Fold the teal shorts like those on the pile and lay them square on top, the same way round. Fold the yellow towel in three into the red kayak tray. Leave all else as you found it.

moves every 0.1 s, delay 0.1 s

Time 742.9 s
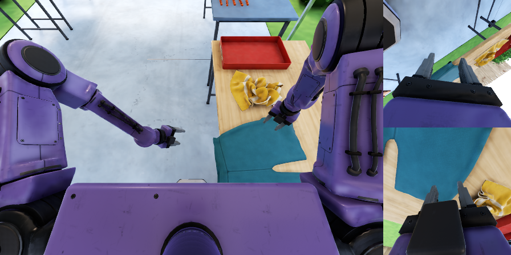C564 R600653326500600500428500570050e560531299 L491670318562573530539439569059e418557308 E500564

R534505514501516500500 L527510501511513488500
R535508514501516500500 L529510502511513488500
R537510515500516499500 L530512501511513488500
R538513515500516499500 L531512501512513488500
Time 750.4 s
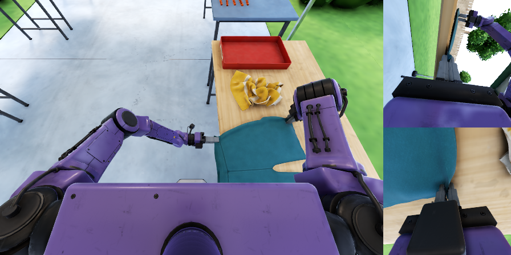C564 R642682344501600500502500600007e586578306 L539682317600509498509400500004e444605303 E500564

R501503496
R501503496
R500504496
hold
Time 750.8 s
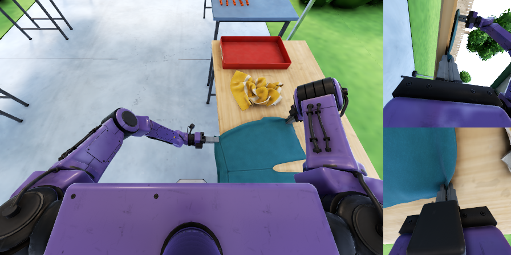C564 R642682343501600500502500600007e586577306 L539682317600509498509400500004e444605303 E500564

R500503497
hold
hold
hold
R501500498 L500498500502500499500
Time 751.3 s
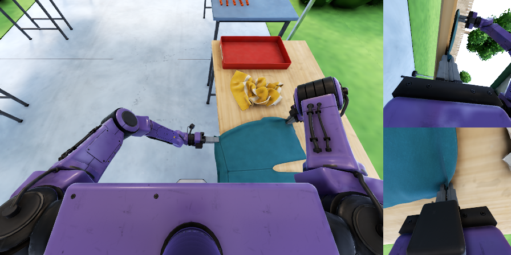C564 R642682343501600500502500600007e585576306 L539682317600509498509400500004e444605303 E500564

R500495498 L501495500505500498500
R500488498 L501490499507500497500
R500480498500500501495 L501486499507500497500
R500474497 L501483498507501497500e490495502
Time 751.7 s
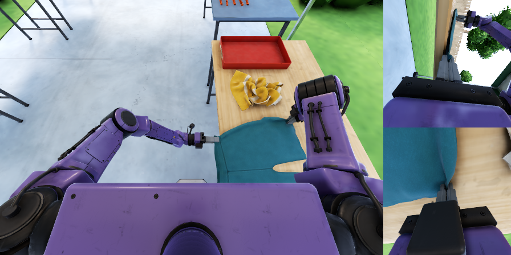C564 R641679342500600500502500600003e584574306 L539679316600507498506400494004e442604303 E500564

R499471496 L501481497508501497500e490493503
R499470496501500500500 L501482496509501497500e488493502
R500470495 L501482496510501498500
R500470493502500500500 L501481494511501499500
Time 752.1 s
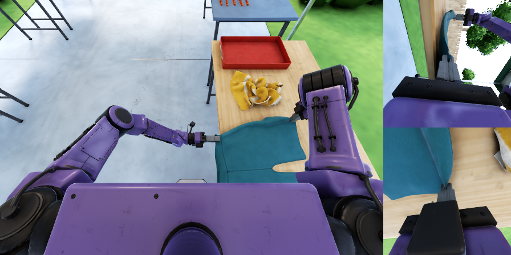C564 R641672341500600501502499600003e583568307 L539675316600504498504401487003e440603304 E500564

R500469491 L501480494511500499500
R500468489 L500480492511500500500
R500467487501500500500 L500479490511501500500
R500466486502500500500 L500478490511501500500
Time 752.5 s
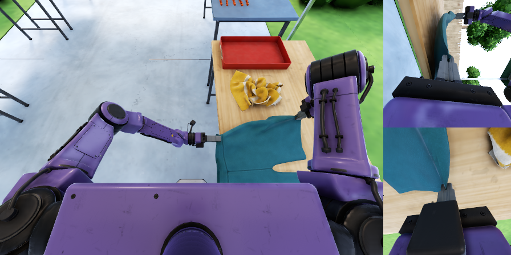C564 R641661338500600503502497600003e580557306 L539668313600504498503404474003e435599306 E500564

R499466485 L501478488512501500500
R499465482502500500500e496464491 L501477487513501499500
R500464478502500500500e496462488 L501477485514501499500
R500463474503500500500 L500477482514501499500
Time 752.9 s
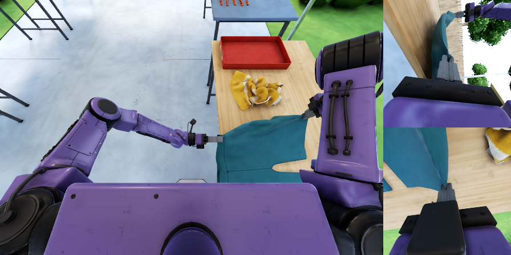C564 R641652333500600505502495600003e578549305 L540662310600504498503407463003e432596307 E500564

R500463471 L501476480515501499500
R500464469503500501500 L501477478515501500500
R500467469503500501500 L501479478515500500500
R500471468 L500481478513500500500
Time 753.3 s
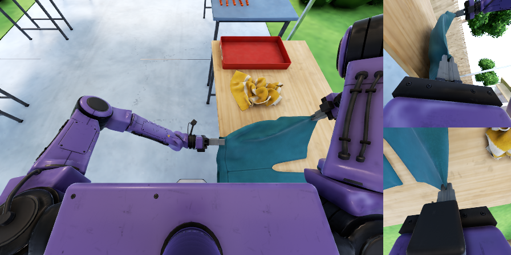C564 R641640325500600508502492600003e577536300 L540655304600504498502414449003e426594307 E500564

R500474468502500500500 L500483478512501499500
R500476467502500500500 L500485478511501500500
R500478467503500500500 L500486478511501500500
R500480468 L500487479510500500500
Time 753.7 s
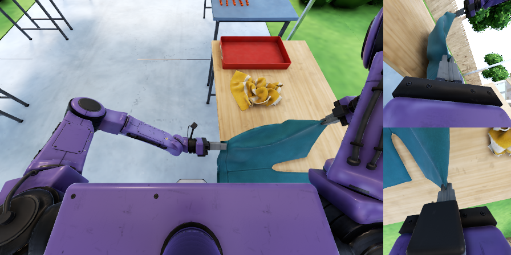C564 R641632315500599511502489599003e576527295 L540650297600504498502422438003e421594305 E500564

R500483470503500500500 L500489480510500499500
R500487476 L500491484510500499500
R500491482502500500500 L500494488510501499500e492508494
R500495490 L500496493
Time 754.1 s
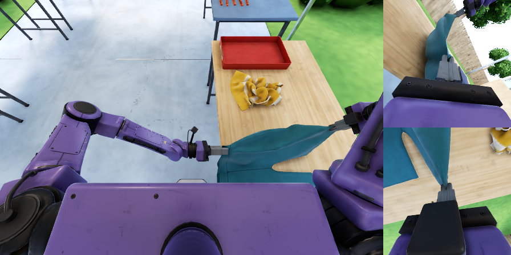C564 R641627306500599514502486599003e575520289 L540646291600503498501429430003e418595304 E500564

hold
L500499499502500500500
hold
hold
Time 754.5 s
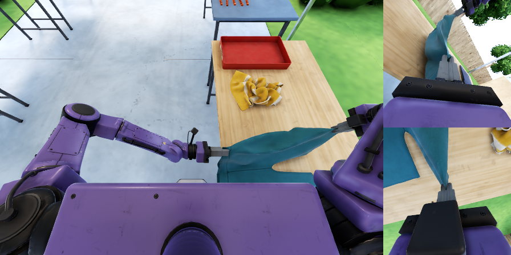C564 R641626304500599515502485599003e576519287 L540645290600503498501433426003e416597303 E500564

hold
hold
hold
B492500500
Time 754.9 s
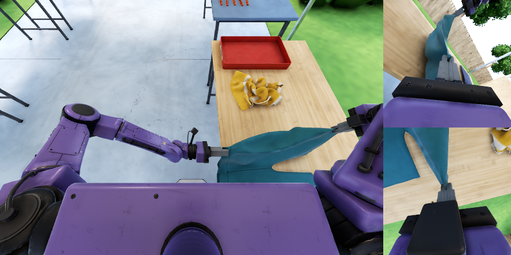C564 R641626304500599515502485599003e576519287 L540645290600503498501433426003e416597303 E500564

B478500500
R500499497501500500500 B462500500
R500497493 B450500500
B443500500
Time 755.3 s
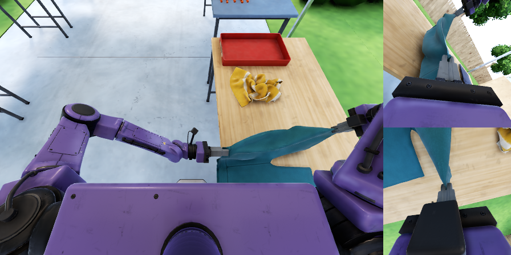C564 R641626303500599514502486599003e576519286 L540646290600503498501433426003e416597301 E500564

B444500500
B452500501
B465500501
B482500500
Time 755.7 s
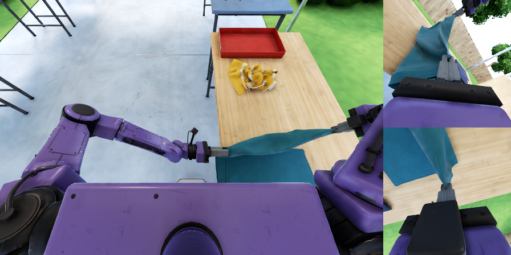C564 R641625304500599516502484599003e576519291 L540645291600503498501433426003e416597306 E500564

hold
hold
hold
hold
